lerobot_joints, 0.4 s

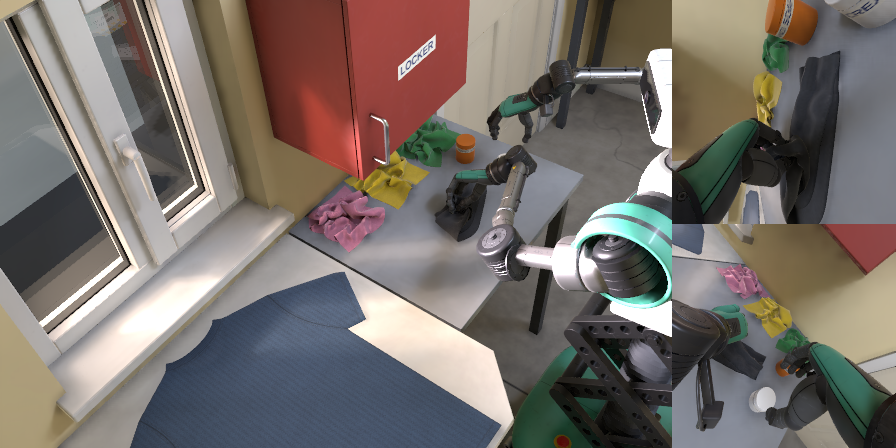R joints 57 64 -50 117 59 -66 28, 513 -210 918, 0 -1 -100, 94 35 0, 62, tips 15 8 124, 21 85 125, 4 85 126, -12 86 122, -28 88 109. L joints 63 1 -81 74 6 -94 47, 545 -23 790, 11 57 -81, -98 18 0, 0, tips 15 -48 121, 24 -60 126, 3 -57 126, -12 -51 122, -28 -53 110. Torso joints 234. Base. Camera -141 1103 2169, 49 -47 -73, -76 -64 -9
{"right_j1.pos": 56.9, "right_j2.pos": 63.6, "right_j3.pos": -50.2, "right_j4.pos": 117.1, "right_j5.pos": 58.7, "right_j6.pos": -66.4, "right_j7.pos": 27.9, "right_grip.pos": 64, "right_thumb_x.pos": 15.0, "right_thumb_y.pos": 8.3, "right_thumb_z.pos": 124.3, "right_index_x.pos": 21.4, "right_index_y.pos": 84.8, "right_index_z.pos": 125.5, "right_middle_x.pos": 3.7, "right_middle_y.pos": 84.9, "right_middle_z.pos": 125.5, "right_ring_x.pos": -12.4, "right_ring_y.pos": 85.5, "right_ring_z.pos": 121.8, "right_little_x.pos": -27.6, "right_little_y.pos": 88.0, "right_little_z.pos": 109.3, "left_j1.pos": 63.4, "left_j2.pos": 0.9, "left_j3.pos": -81.1, "left_j4.pos": 73.5, "left_j5.pos": 5.7, "left_j6.pos": -94.3, "left_j7.pos": 47.4, "left_grip.pos": 0, "left_thumb_x.pos": 15.0, "left_thumb_y.pos": -48.3, "left_thumb_z.pos": 120.7, "left_index_x.pos": 24.4, "left_index_y.pos": -60.2, "left_index_z.pos": 126.4, "left_middle_x.pos": 2.8, "left_middle_y.pos": -57.2, "left_middle_z.pos": 125.6, "left_ring_x.pos": -12.4, "left_ring_y.pos": -50.7, "left_ring_z.pos": 121.9, "left_little_x.pos": -27.8, "left_little_y.pos": -52.6, "left_little_z.pos": 109.6, "t1.pos": 234.1, "forward.pos": 0.0, "left.pos": 0.0, "turn_left.pos": 0.0}

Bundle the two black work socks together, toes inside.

{"right_j1.pos": 57.0, "right_j2.pos": 63.6, "right_j3.pos": -50.2, "right_j4.pos": 117.0, "right_j5.pos": 58.7, "right_j6.pos": -66.4, "right_j7.pos": 27.8, "right_grip.pos": 65, "right_thumb_x.pos": 14.9, "right_thumb_y.pos": 8.6, "right_thumb_z.pos": 125.1, "right_index_x.pos": 21.3, "right_index_y.pos": 85.0, "right_index_z.pos": 125.5, "right_middle_x.pos": 3.7, "right_middle_y.pos": 85.1, "right_middle_z.pos": 125.5, "right_ring_x.pos": -12.4, "right_ring_y.pos": 85.5, "right_ring_z.pos": 121.8, "right_little_x.pos": -27.5, "right_little_y.pos": 88.0, "right_little_z.pos": 109.3, "left_j1.pos": 63.3, "left_j2.pos": 0.5, "left_j3.pos": -81.2, "left_j4.pos": 72.8, "left_j5.pos": 5.7, "left_j6.pos": -94.0, "left_j7.pos": 47.4, "left_grip.pos": 2, "left_thumb_x.pos": 15.4, "left_thumb_y.pos": -36.3, "left_thumb_z.pos": 124.3, "left_index_x.pos": 20.9, "left_index_y.pos": -56.7, "left_index_z.pos": 124.9, "left_middle_x.pos": 4.0, "left_middle_y.pos": -57.2, "left_middle_z.pos": 124.6, "left_ring_x.pos": -12.4, "left_ring_y.pos": -58.0, "left_ring_z.pos": 121.9, "left_little_x.pos": -27.8, "left_little_y.pos": -59.1, "left_little_z.pos": 109.6, "t1.pos": 234.0, "forward.pos": 0.0, "left.pos": 0.0, "turn_left.pos": 0.0}
